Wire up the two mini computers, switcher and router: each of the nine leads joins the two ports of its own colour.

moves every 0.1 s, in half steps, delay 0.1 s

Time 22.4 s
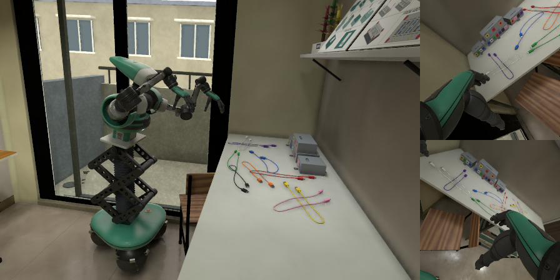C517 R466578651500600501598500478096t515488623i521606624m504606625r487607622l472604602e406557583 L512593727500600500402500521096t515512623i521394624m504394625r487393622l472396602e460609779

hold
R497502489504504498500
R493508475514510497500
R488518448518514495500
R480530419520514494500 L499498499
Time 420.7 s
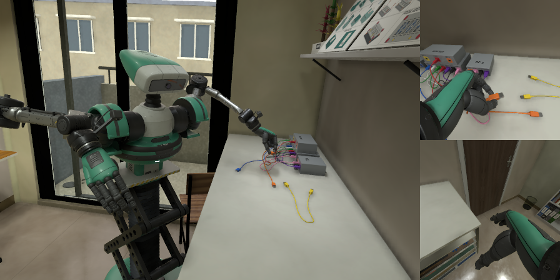C517 R450589411542588520543500410096t515488623i521606624m504606625r487607622l472604602e344552463 L586613586519586453408499462003t516467625i516441625m506456570r490459562l479460556e486543643

L559488552506464503500l500500499
L546494548503464500500t500494499m500500499
L534500543501462499500t500495499r500500499
L527504539499462499500
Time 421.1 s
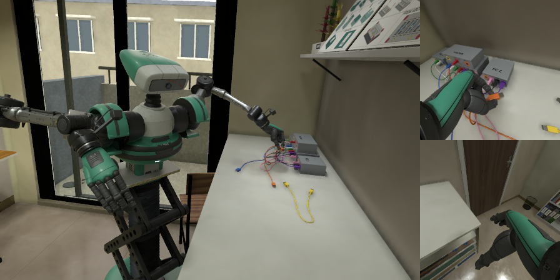C517 R450589411542588520543500410096t515488623i521606624m504606625r487607622l472604602e344552463 L598611597529588462421500439003t516467625i516441626m506456568r490459561l478460555e494544643

L523506537499462499500t500496499i500504499
L521508536500462497500t500497499i500503499m500500501r500500501
L520510535500464497500m500500502l501500501e527516500
L520514535499464499500t499498499i500502499r500500502l501500502
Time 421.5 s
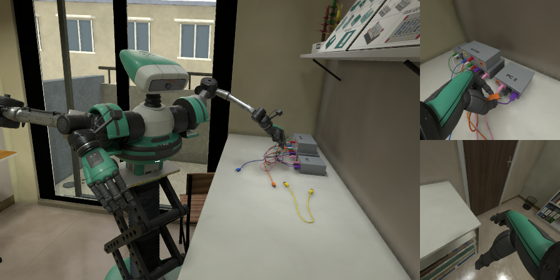C517 R450589411542588520543500410096t515488623i521606624m504606625r487607622l472604602e344552463 L604612605540587471441500419004t516467625i516441626m506456569r490459561l478460555e500546642

L520516532497462497500m500500502r500500502
L520518529498462496500
L522522526498462496500t500495499i501505499
L528528523500462494500m500500499r500500499
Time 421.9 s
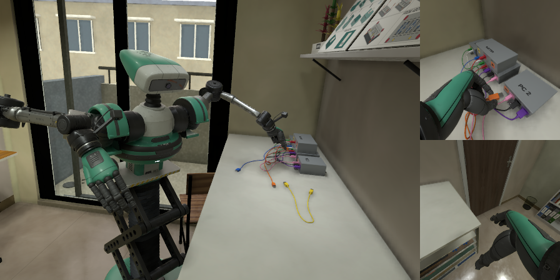C517 R450589411542588520543500410096t515488623i521606624m504606625r487607622l472604602e344552463 L608615612548586481463500407004t516467624i516440626m507456571r490459563l479460557e507549641

L532540519500464494500m500500498l500500499
L534564513500472494500r500500498
L533582506500482494500l500500498
L523568499500490497500
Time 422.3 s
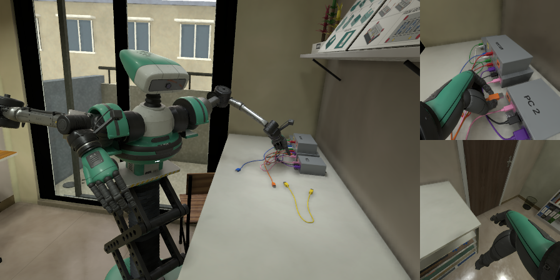C517 R450589411542588520543500410096t515488623i521606624m504606625r487607622l472604602e344552463 L616627617555583494489500401003t516467625i516441626m507456569r490459562l479460556e519556638

L510540498t500497499i500503499l501500500
L503514500m500500501r500500501
Li500502499r500500502l500500502
Lm500500502
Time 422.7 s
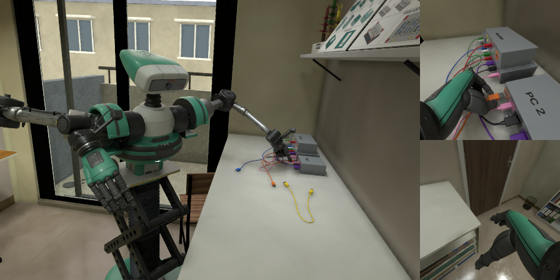C517 R450589411542588520543500410096t515488623i521606624m504606625r487607622l472604602e344552463 L618635617556583496492500400004t516467625i516441626m507456570r490459562l479460556e525560635

Lt500496499i500504499
Lt500495499i501506498m500500499r500500499l501500500
L504500501499502499500l501500499
L507500501500504497500m500500498r500500498
L509500503501504499500i501504499l500499499
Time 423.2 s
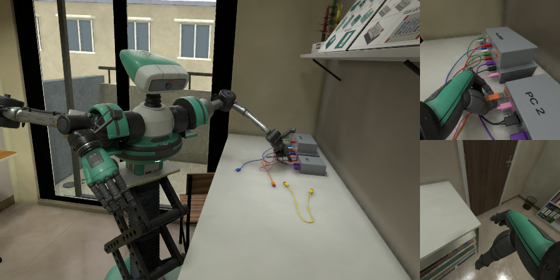C517 R450589411542588520543500410096t515488623i521606624m504606625r487607622l472604602e344552463 L618635617556583495491500400004t516467625i516442625m507456570r490459562l479460557e525560635

L509500503500504500500
L507500501
L506498500
L507498498
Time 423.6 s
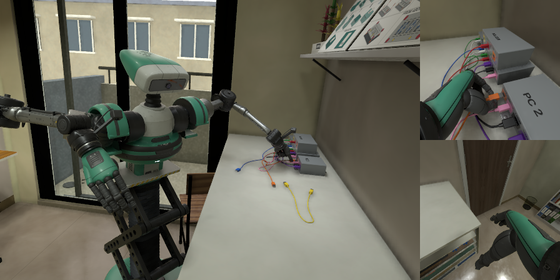C517 R450589411542588520543500410096t515488623i521606624m504606625r487607622l472604602e344552463 L620635617557582494489500401004t516467625i516441625m507456569r490459561l479460555e525560635

hold
L503502500504500498500
L503502500507500498500
L503502500497500500500
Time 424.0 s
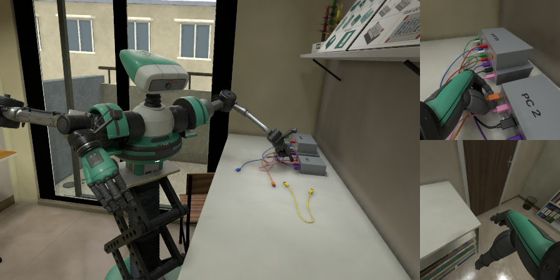C517 R450589411542588520543500410096t515488623i521606624m504606625r487607622l472604602e344552463 L621635617557582494489501401003t516467625i516441625m507456569r490459561l479460555e526561634

L503500500487500502500t502494498i500506498m500500499l500500499
L503496500t503491498i501508498m500500498r500499498
L501494499t503489497i502511497m500500497l500499498
L503496500507500498500t503487496i502512496m500500497r500499497l500499498
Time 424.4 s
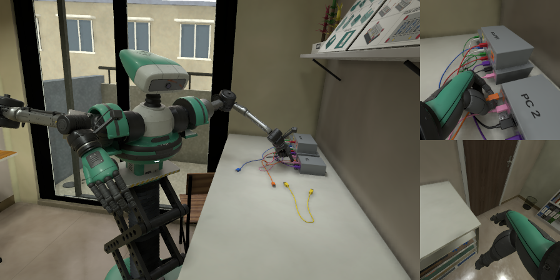C517 R450589411542588520543500410096t515488623i521606624m504606625r487607622l472604602e344552463 L621635617556582491489497401003t516467624i516441625m507456568r490459560l478460555e526561635

L503498500513500498500t502486496i502514495m500500497l500499498
L504502498t502484495i502515494m500500497r500499498l500499498
L504504498500500500500t503482494i503517493m500499498r499499498
hold
